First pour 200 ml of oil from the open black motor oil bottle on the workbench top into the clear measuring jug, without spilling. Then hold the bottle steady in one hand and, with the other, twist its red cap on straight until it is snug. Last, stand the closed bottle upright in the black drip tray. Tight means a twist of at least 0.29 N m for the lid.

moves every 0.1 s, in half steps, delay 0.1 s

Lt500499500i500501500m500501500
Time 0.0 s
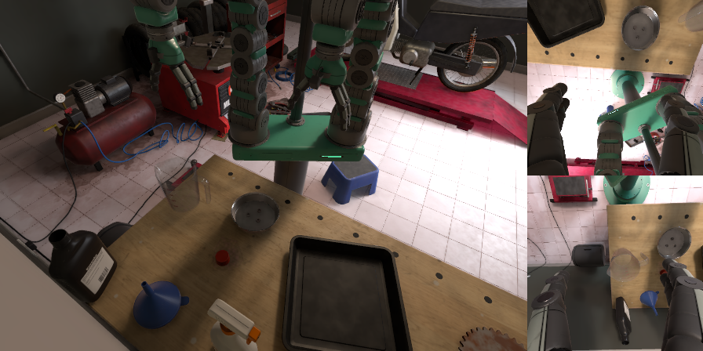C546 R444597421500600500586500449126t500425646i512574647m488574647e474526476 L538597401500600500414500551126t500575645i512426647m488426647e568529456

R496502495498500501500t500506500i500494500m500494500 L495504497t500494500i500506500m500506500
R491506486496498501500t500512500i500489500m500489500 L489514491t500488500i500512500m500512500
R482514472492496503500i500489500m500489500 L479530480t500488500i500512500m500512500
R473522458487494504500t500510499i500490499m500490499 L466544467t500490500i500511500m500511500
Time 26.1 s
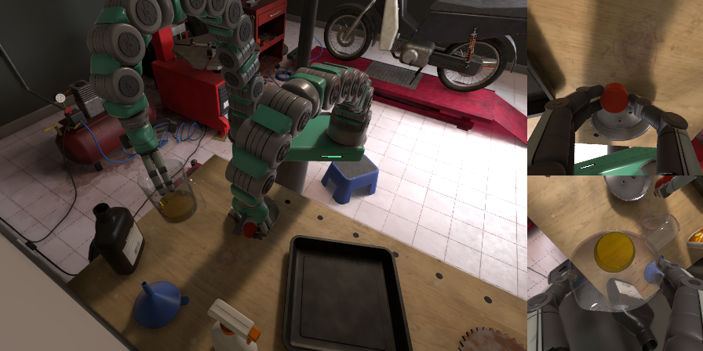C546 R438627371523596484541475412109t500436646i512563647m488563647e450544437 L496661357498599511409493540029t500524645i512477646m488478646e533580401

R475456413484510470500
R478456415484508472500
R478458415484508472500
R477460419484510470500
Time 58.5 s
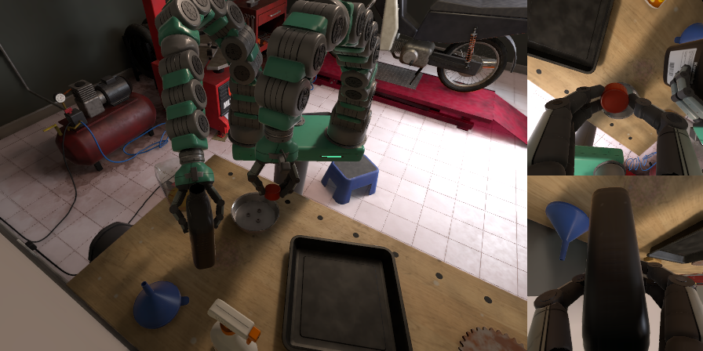C546 R470640346517562423596508527049t500466645i512533646m488533646e446561451 L511622361497599485401495484029t500524645i512478646m488478646e546551424

R604494510 L530424509485466501500
R605496512499496498500 L533432510487470500500
R607500513499494498500 L535446510490474501500
R607500511498494501500 L537458511492478501500
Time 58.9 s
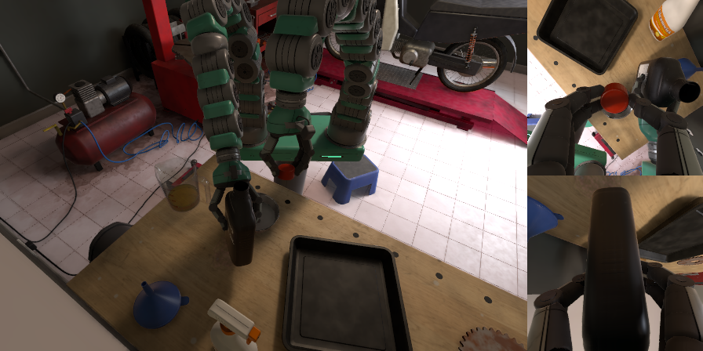C546 R496640349520561423595508531049t500466645i512533646m488533646e469555448 L518606363501597474409491461029t500524645i512478646m488478646e550543435

R604498510498496501500e588490492 L537472511494484500500
R602498510498496501500 L535484510496490499500
R596498510498496501500 L532498508
R585498510498496501500 L528506508500498500500
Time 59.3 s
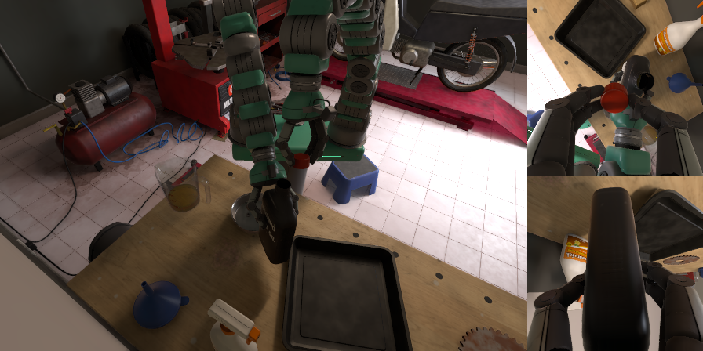C546 R515641351521561423594509533049t500466645i512533646m488533646e484554447 L525601365504596471412489453029t500524645i512478646m488478646e553539440

R572498508 L518506504
R557498506 L511502501
R540498506500498500500 L506502500
R527496504
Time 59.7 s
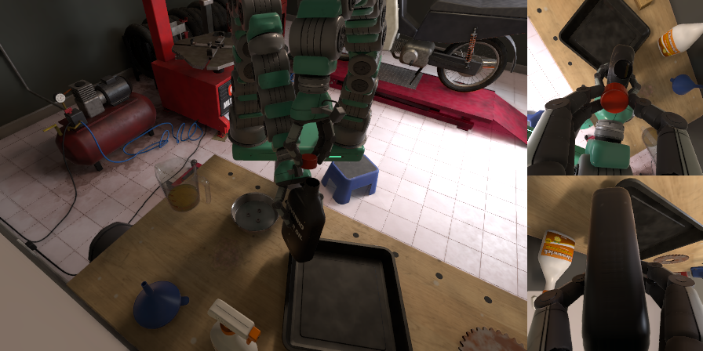C546 R530641352522560423594510534049t500466645i512533646m488533646e502553448 L529603366504596471412489453029t500524645i512478646m488478646e555538442

hold
R504498501499498498500
R500498500
hold
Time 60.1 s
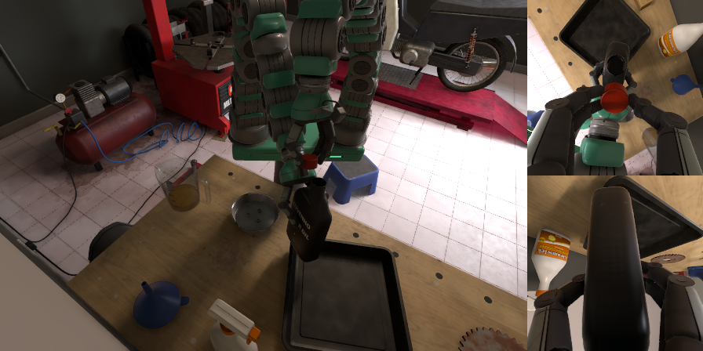C546 R532641352523560423593509535049t500466645i512533646m488533646e503553447 L529603366504596471412489453029t500524645i512478646m488478646e555538442

hold
hold
hold
L501500497
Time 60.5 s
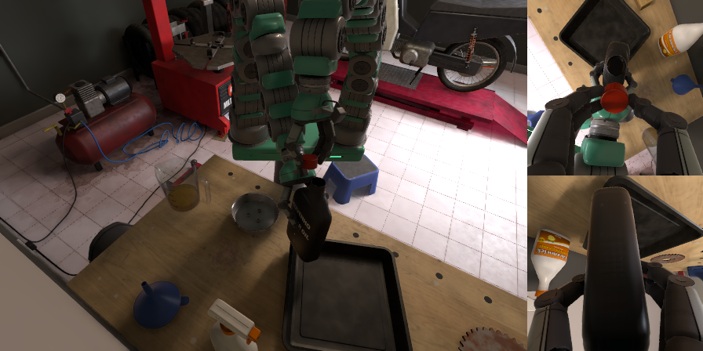C546 R532641352523560423593509535049t500466645i512533646m488533646e502553447 L529603366504596471412489453029t500524645i512478646m488478646e555538442

L503500495
L504502492
L506502492
L505500490
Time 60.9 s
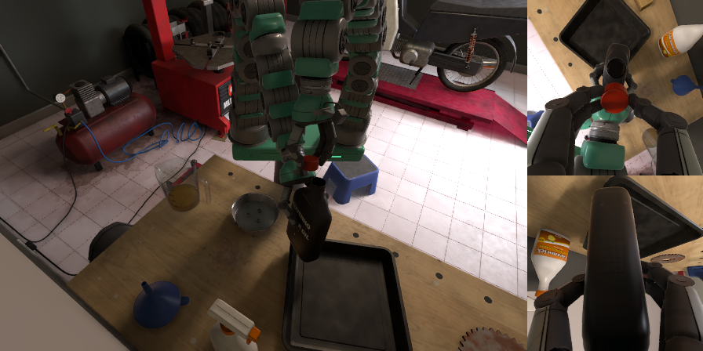C546 R532641352523560423593509535049t500466645i512533646m488533646e502553447 L530603364504596471412489453029t500524645i512478646m488478646e556539441

L503500491499500498500
L503502491
L503502491
L503502491
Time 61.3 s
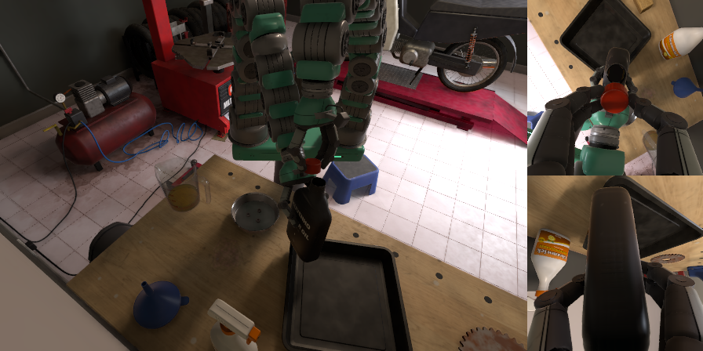C546 R532641352523560423593509535049t500466645i512533646m488533646e502553447 L531604362504596471412490453029t500524645i512478646m488478646e556539439

L504500492
L506500492
L505502490
L503504491
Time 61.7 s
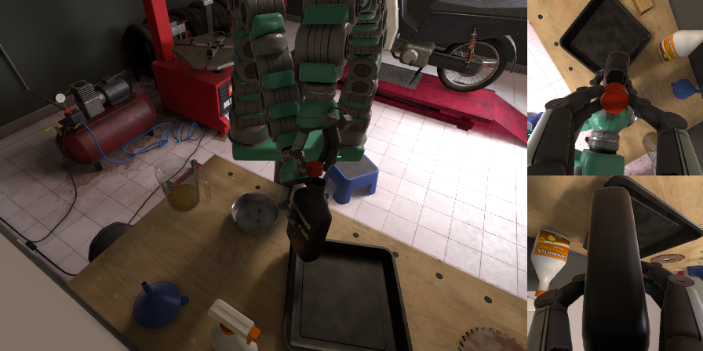C546 R532641352523560423593509535049t500466645i512533646m488533646e502553447 L532604361504596471412490453029t500524645i512478646m488478646e556540438

L503502491
L505502490
L505502490
L506504492501500497500
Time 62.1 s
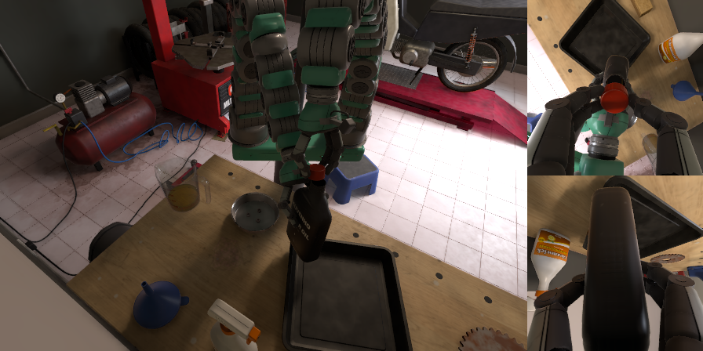C546 R532641352523560423593509535049t500466645i512533646m488533646e502553447 L533604358504596471412490453029t500524645i512478646m488478646e557540436

L504506492
L504506492
L506504492
L505502490
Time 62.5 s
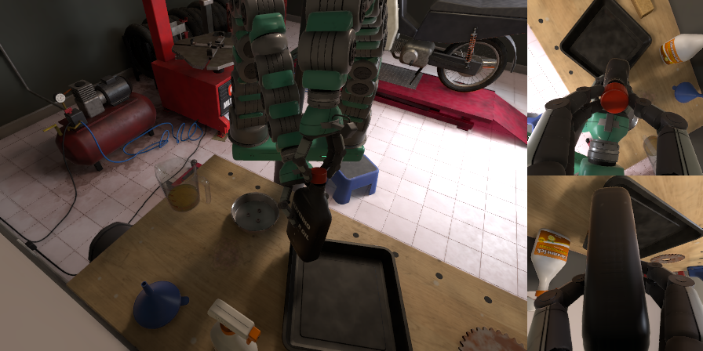C546 R532641352523560423593509535049t500466645i512533646m488533646e502553447 L533605357505596471412491453029t500524645i512478646m488478646e556541434

L505500490
L504502492
L503504495
L501508497503500503500
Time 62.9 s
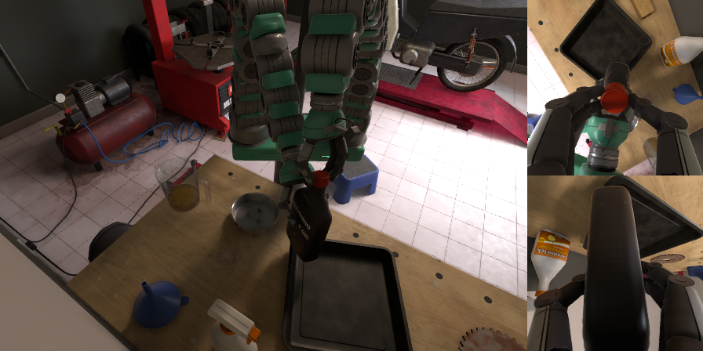C546 R532641352523560423593509535049t500466645i512533646m488533646e502553447 L534605355505596471412491453029t500524645i512478646m488478646e557542432

L499508498511500507500
L499510498516502510500
L501510497518502511500
L501508497516502510500
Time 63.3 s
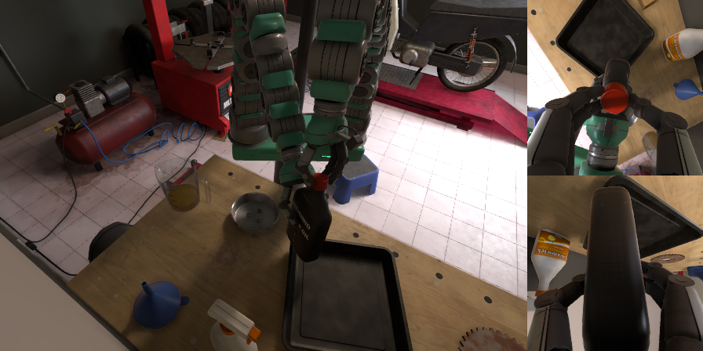C546 R532641352523560423593509535049t500466645i512533646m488533646e502553447 L534607355499598481412490453029t500524645i512478646m488478646e560543425

L499512498513502508500
L500510500510500505500
hold
hold
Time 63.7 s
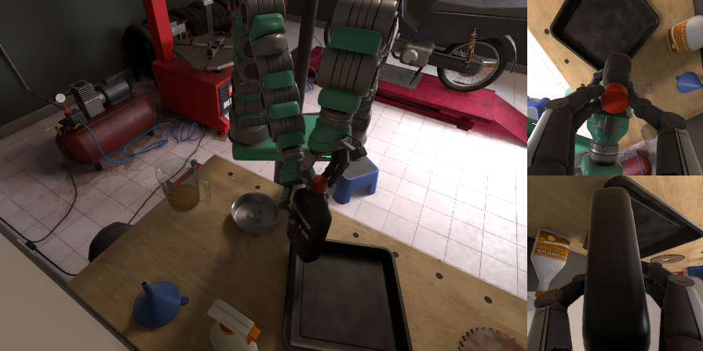C546 R532641352523560423593509535049t500466645i512533646m488533646e502553447 L534609355495599488413490453029t500524645i512478646m488478646e562545420

hold
L500502500499516498500
L500502500497536497500
L500500500496560493500
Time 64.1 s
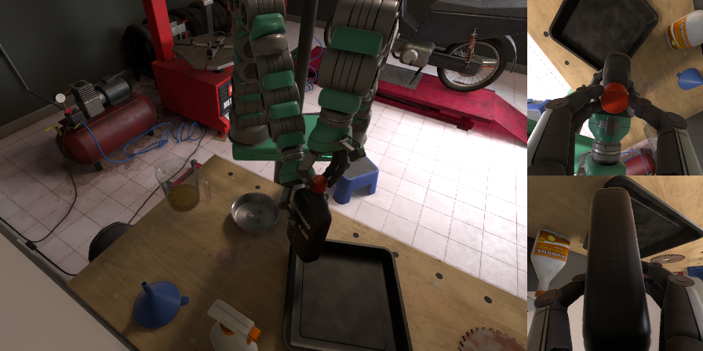C546 R532641352523560423593509535049t500467645i512533646m488533646e502554447 L534609355494599488407491464029t500524645i512478646m488478646e563545420

L498500501494582489500
L498502501494600487500
L500502500493610485500
L500502500493614485500
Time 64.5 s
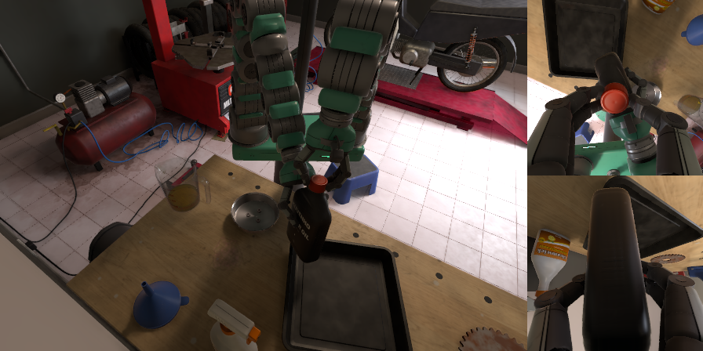C546 R532641352523560423593509535049t500467645i512533646m488533646e502553447 L534609355495599488402497521029t500524645i512478646m488478646e563545421

L500502500493614485500
L500502500493614485500
L500502500496614487500
L500502500496614487500
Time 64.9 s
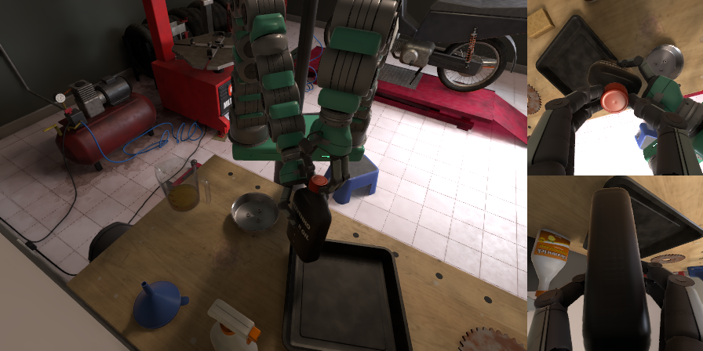C546 R532641352523560423593509535049t500467645i512533646m488533646e502553447 L534609355495599488458509590029t500524645i512478646m488478646e562545421

L502502499494614487500
L502500499493614485500i500523491
L502500499493614485500
L500502500493616485500
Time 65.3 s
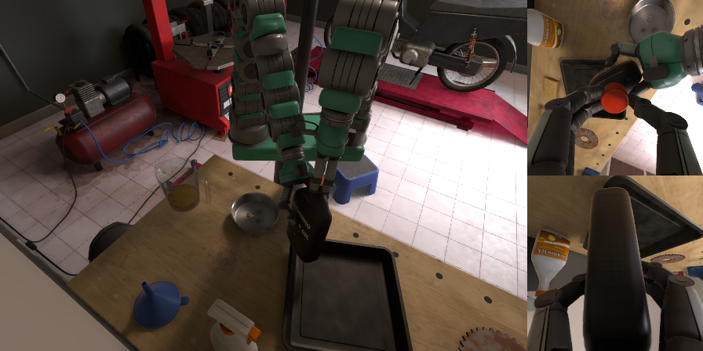C546 R532641352523560423593509535049t500467645i512533646m488533646e502553447 L535609355495599488539513591029t500524645i512478646m488478646e563545421

L500502500496614487500
L500502500495614485500
L501502497495614485500
L499500498493614485500
